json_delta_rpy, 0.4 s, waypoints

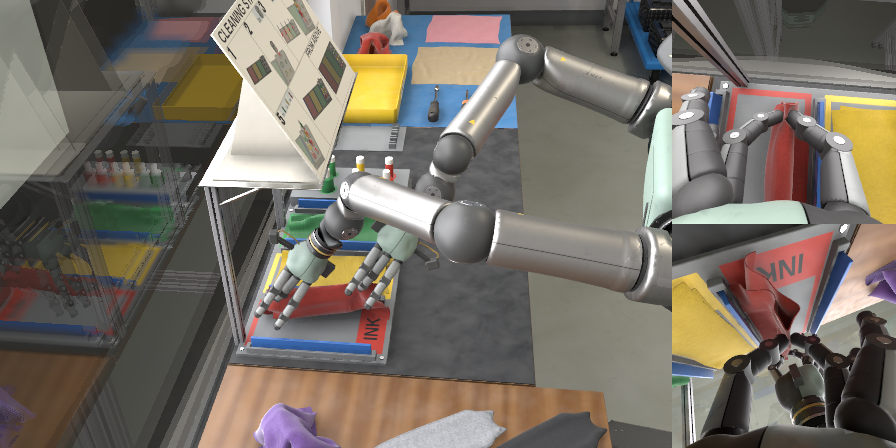R 639 131 103, 53 37 -76, -17 93 34, 0, tips 0 -3 143, 23 85 142, 0 14 147, -23 88 141. L 817 170 72, 62 16 -77, 19 -98 -5, 1, tips 0 11 144, 23 -86 141, 0 -7 145, -23 -87 141. Base. Camera 257 1256 1097, 29 -76 -58, -95 -31 -7

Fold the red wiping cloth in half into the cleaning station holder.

{"right": {"position": {"x": -6.8, "y": 8.2, "z": -9.3}, "rotation": {"roll": 0.7, "pitch": -0.1, "yaw": 0.0}, "thumb": {"thumb_x": 0.0, "thumb_y": 1.9, "thumb_z": -0.6}, "index": {"index_x": 0.0, "index_y": 0.4, "index_z": -0.1}, "middle": {"middle_x": 0.0, "middle_y": -7.6, "middle_z": -3.0}, "ring": {"ring_x": 0.0, "ring_y": 5.6, "ring_z": -3.8}}, "left": {"position": {"x": -5.4, "y": 5.5, "z": -6.6}, "rotation": {"roll": 3.7, "pitch": 2.1, "yaw": 0.0}, "grip": 0.00, "thumb": {"thumb_x": 0.0, "thumb_y": -2.0, "thumb_z": -0.7}, "index": {"index_x": 0.0, "index_y": 0.6, "index_z": 0.0}, "middle": {"middle_x": 0.0, "middle_y": 3.3, "middle_z": -1.2}, "ring": {"ring_x": 0.0, "ring_y": 0.4, "ring_z": -0.7}}, "base": {"forward": -0.3, "left": 0.3, "turn_left": 0.0}}
